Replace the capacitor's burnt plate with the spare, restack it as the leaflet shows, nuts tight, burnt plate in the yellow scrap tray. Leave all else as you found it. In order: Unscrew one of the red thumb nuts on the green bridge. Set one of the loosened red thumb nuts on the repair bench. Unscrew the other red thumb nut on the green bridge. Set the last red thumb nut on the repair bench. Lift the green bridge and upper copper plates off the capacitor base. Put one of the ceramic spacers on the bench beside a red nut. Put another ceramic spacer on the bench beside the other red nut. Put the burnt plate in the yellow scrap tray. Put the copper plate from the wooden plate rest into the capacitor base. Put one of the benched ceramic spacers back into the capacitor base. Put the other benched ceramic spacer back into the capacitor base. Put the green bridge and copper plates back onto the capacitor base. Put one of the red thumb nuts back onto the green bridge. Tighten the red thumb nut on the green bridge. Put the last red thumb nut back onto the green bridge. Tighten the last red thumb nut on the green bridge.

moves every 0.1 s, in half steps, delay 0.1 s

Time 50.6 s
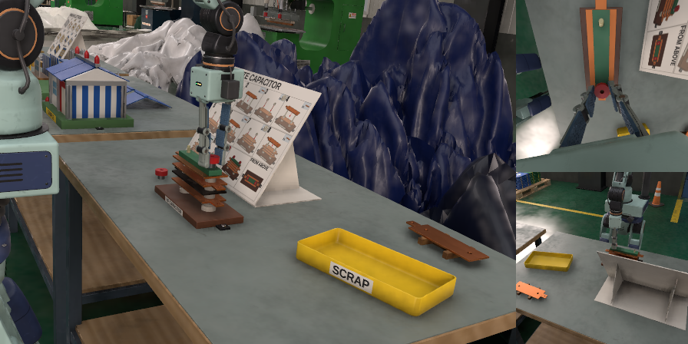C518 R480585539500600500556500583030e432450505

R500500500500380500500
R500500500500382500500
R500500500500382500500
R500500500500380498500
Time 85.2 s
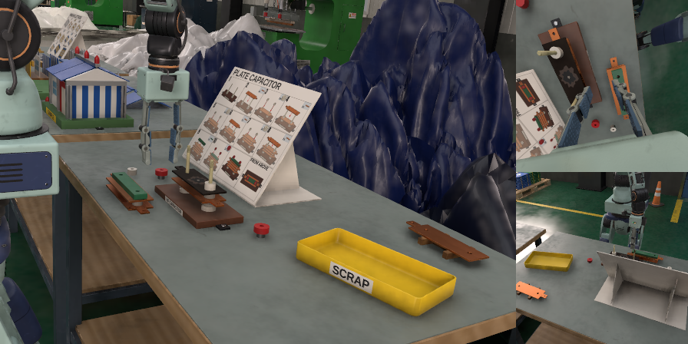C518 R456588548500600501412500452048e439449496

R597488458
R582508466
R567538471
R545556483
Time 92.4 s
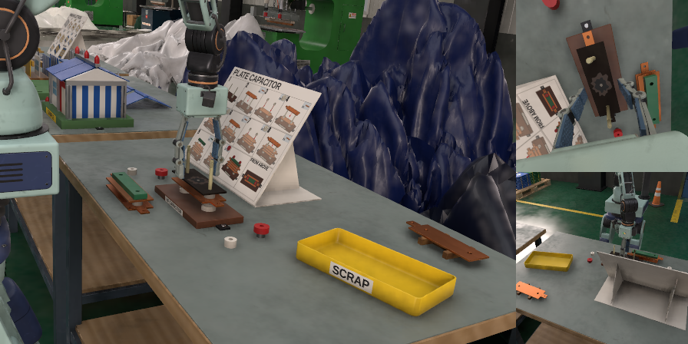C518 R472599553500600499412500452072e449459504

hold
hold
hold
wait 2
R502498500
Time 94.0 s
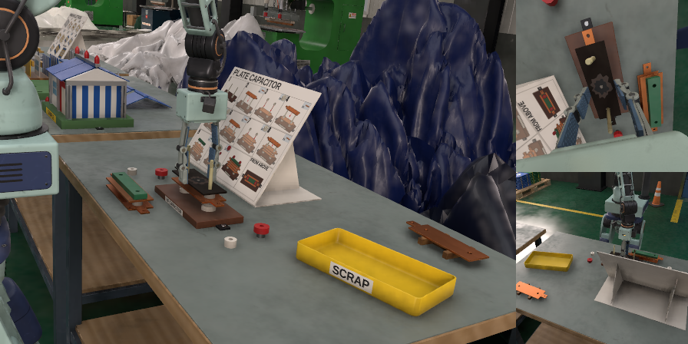C518 R472599553500600500413500451055e449459504

R500474500500500500490
R500454500
R500436500
R500430500
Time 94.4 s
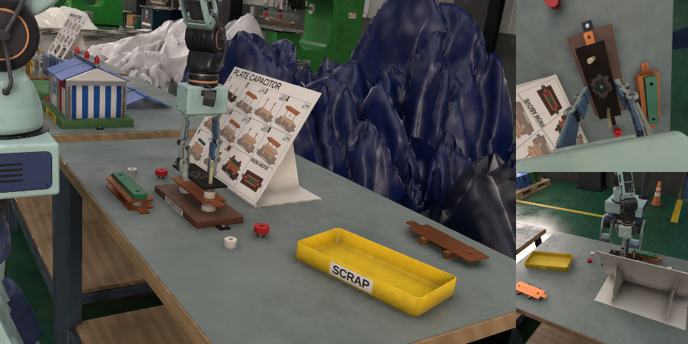C518 R472593552500600500413500451055e446455500

R500432500500500502500
R505432497
R512426489
R527438475500498500500
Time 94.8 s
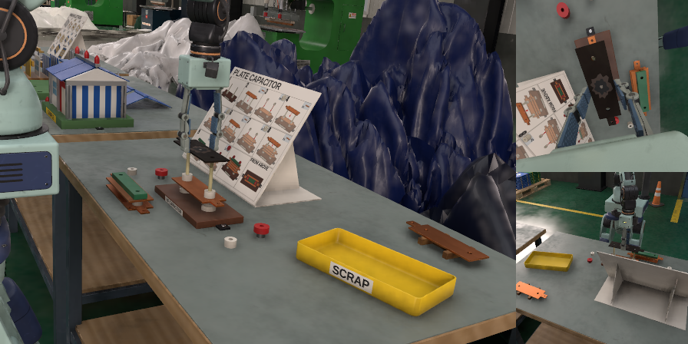C518 R473578552500600500413500451055e441448493

R546466460500496500500
R563496446500494500500
R571516437500494500500
R573526435500494500500
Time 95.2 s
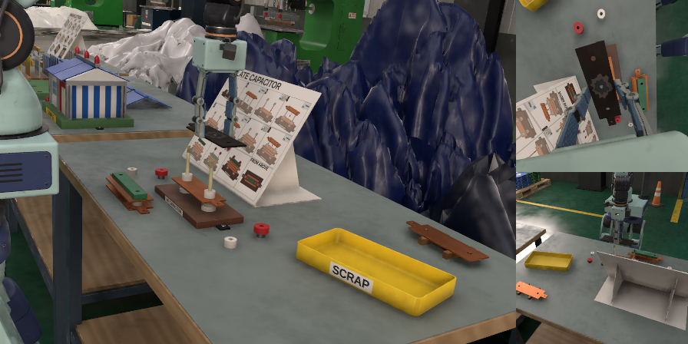C518 R483572543500600500415500448055e444448486

R577528434500494498500
R578528430500494498500
R576526430500494498500
R576528430500494498500
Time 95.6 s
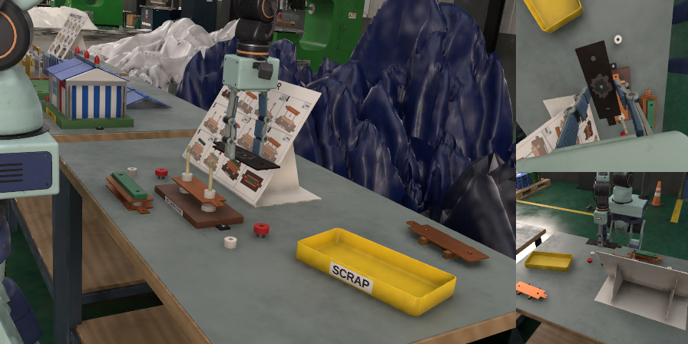C518 R500579528500600500417500444055e453453481

R577528434500494500500
R578528432498494500500
R578528430500494498500
R574528433500494498500
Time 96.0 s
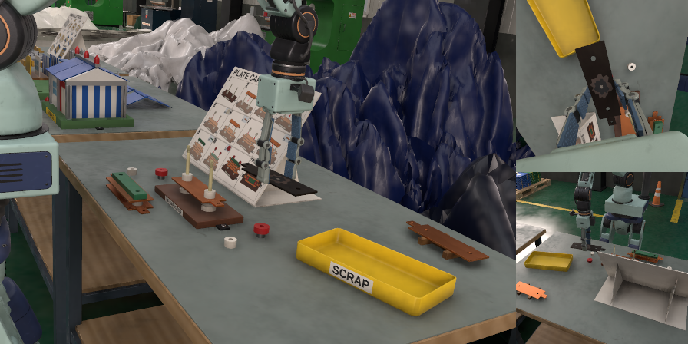C518 R517586514499600500420499440055e463460475

R576528432500494498500
R578528432500494498500
R576528432500494498500
R576526432500494498500
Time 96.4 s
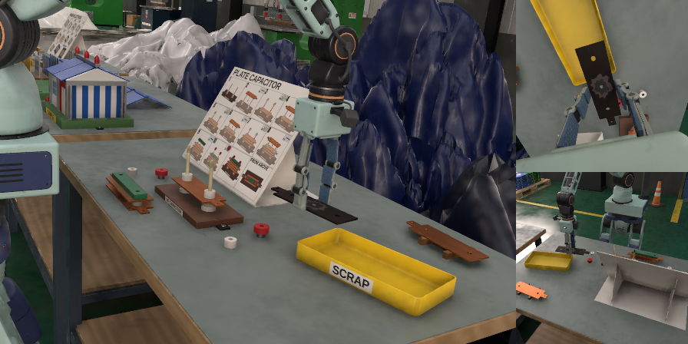C518 R534592499499600500423499436055e473470468

R576528432500494498500
R574528433500494498500
R569526438500494498500
R560520449500494498500
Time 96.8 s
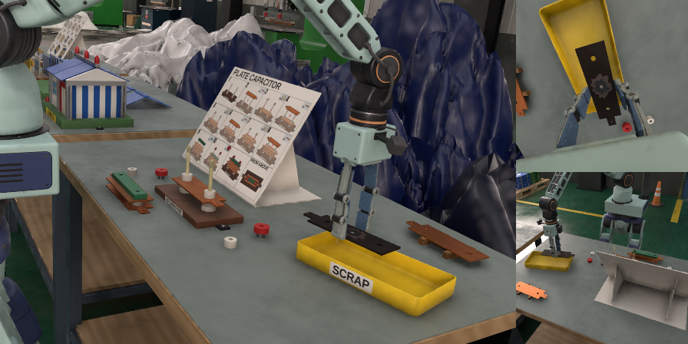C518 R550599485499600500426499433055e481484461

R542514463
R524506480
hold
hold
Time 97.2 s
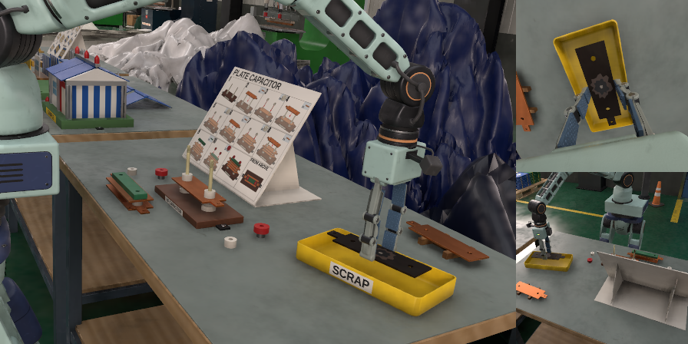C518 R558602478500600500427500431055e484490459

hold
hold
R499510506
R501526512
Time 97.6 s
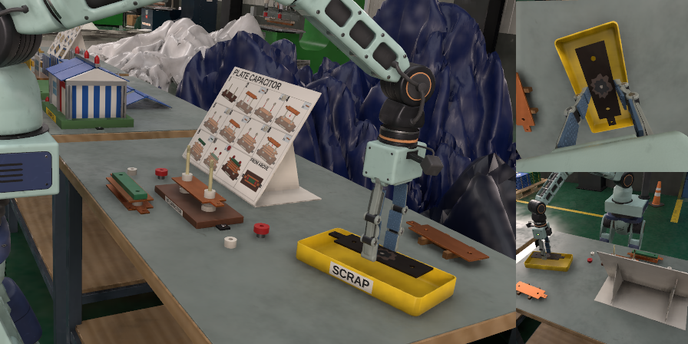C518 R558602479500600500427500431055e484490460

R500542510
R499546504
R500536500
R500520500
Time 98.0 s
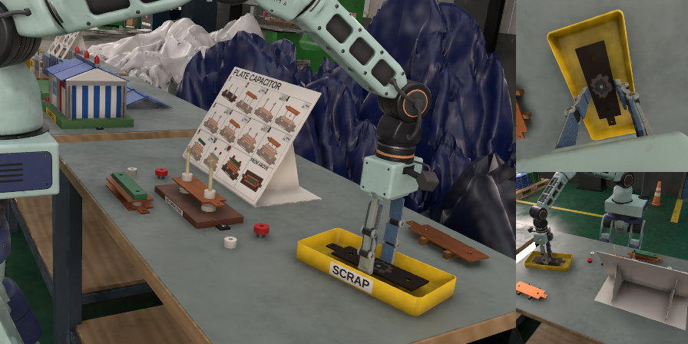C518 R558611480500600500427500431055e486496461

R500508500
hold
hold
R500502500500500500511
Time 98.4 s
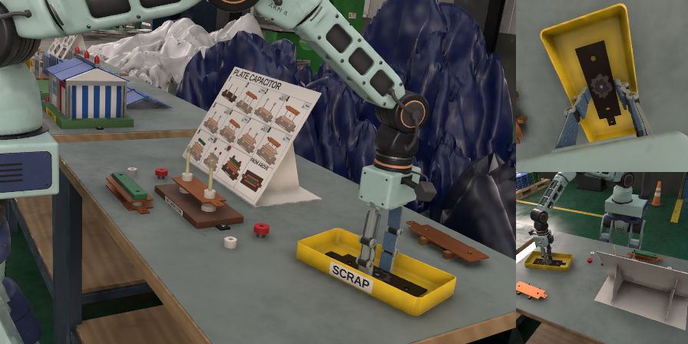C518 R558613480500600500427500431055e486496461

hold
hold
hold
R498488499
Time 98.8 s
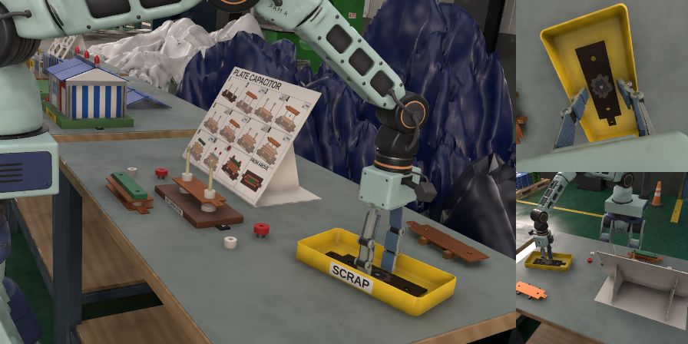C518 R558613480500600500427500431066e486497461

R500468498
R500440498
R496414499
R493396498
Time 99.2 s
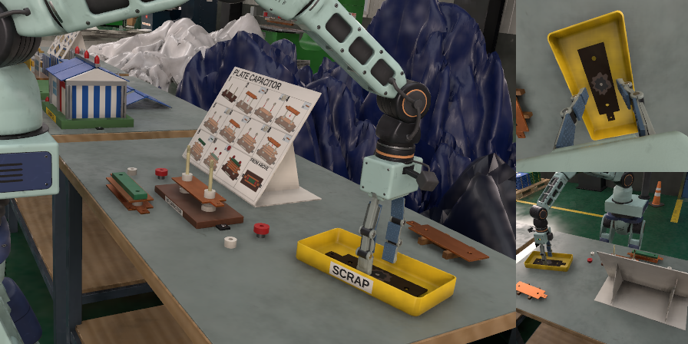C518 R558604480500600500427500431066e483489460

R491390496
R490390494
R490392494
R491408496
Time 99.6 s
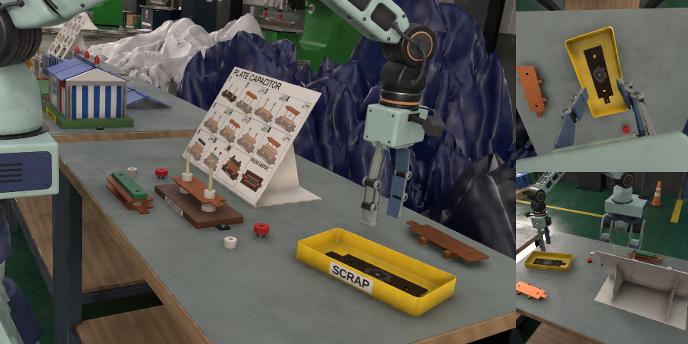C518 R556581479501600500427501431066e476476459

R493434498
R498464499
R500484498
hold
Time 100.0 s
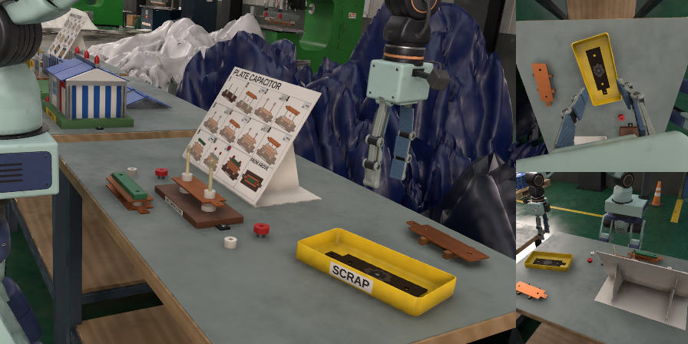C518 R555568479500600500427500431066e473472459

hold
hold
B500498500
B500491499
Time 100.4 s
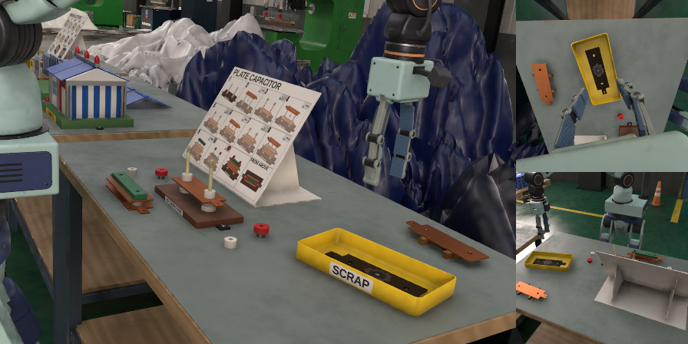C518 R555568478500600500427500431066e473472459

B500483497
B500478496
B500479496
B500485498
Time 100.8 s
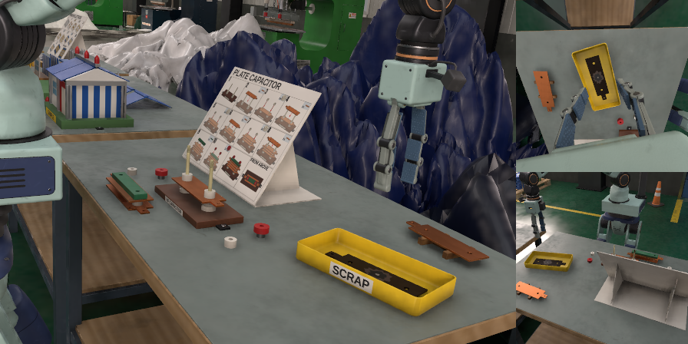C518 R559568469500600500427500432066e477472451

hold
hold
hold
hold
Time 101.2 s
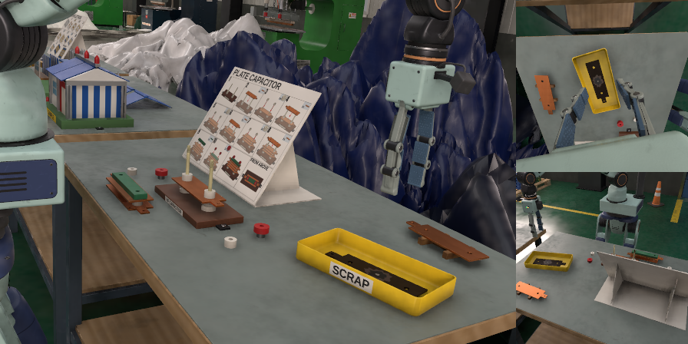C518 R560568468500600500427500432066e478472449

hold
hold
R506508517502510501500
R515518536507524504500
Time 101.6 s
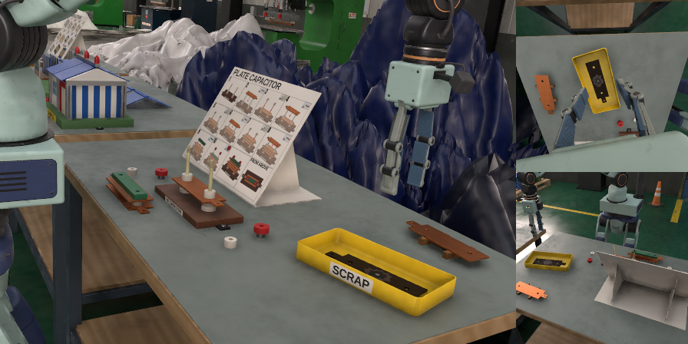C518 R560568469500600501425500434066e479473450

R527530559512540507500
R537538577514552509500
R541546591519560510500
R544550598522564507500
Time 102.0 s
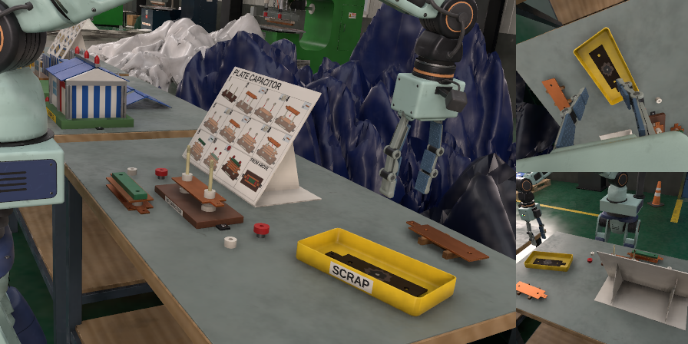C518 R567576486495599513406500466066e487487457

R546548596521564503500
R547546600523566501500
R546546598524564496500
R546546598523566492500
